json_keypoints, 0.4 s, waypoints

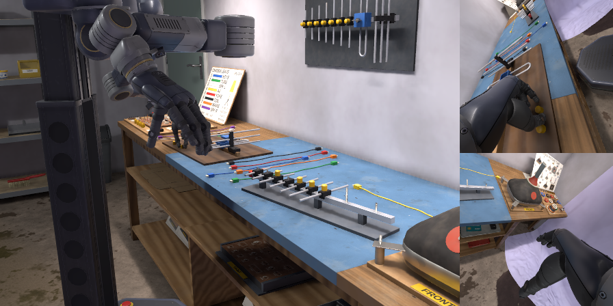R 291 -459 264, 0 0 -100, 94 -34 0, 96, tips 15 -12 123, 21 106 124, 4 106 125, -13 107 122, -28 104 102. L 91 561 25, 3 -3 -100, -74 67 -4, 14, tips 15 -26 125, 16 -68 125, 7 -43 74, -10 -40 66, -21 -39 60. Base. Camera 464 -1270 452, -9 97 -24, 100 9 -4
{"right": {"points": [291.5, -459.3, 384.3, 236.5, -439.4, 264.5, 345.6, -478.7, 264.0], "thumb": [15.0, -12.0, 123.1], "index": [21.1, 105.7, 124.2], "middle": [4.0, 106.3, 125.3], "ring": [-12.5, 106.7, 121.6], "little": [-28.1, 104.4, 102.2]}, "left": {"points": [87.2, 564.7, 145.0, 77.9, 572.2, 24.3, 103.5, 549.1, 25.8], "thumb": [15.4, -26.0, 124.7], "index": [15.6, -67.6, 125.2], "middle": [6.6, -43.3, 73.9], "ring": [-10.0, -40.3, 65.9], "little": [-21.0, -39.0, 59.9]}, "base": [0.0, 0.0, 0.000]}

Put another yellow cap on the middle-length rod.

{"right": {"points": [291.3, -459.5, 384.2, 236.3, -439.5, 264.5, 345.5, -478.8, 264.0]}, "left": {"points": [88.6, 566.4, 144.9, 82.1, 571.6, 24.4, 102.2, 553.4, 25.6], "thumb": [14.6, -32.2, 124.7], "index": [14.6, -63.6, 125.2], "middle": [6.6, -43.4, 74.1], "ring": [-10.1, -40.4, 65.8], "little": [-20.7, -39.0, 59.9]}}
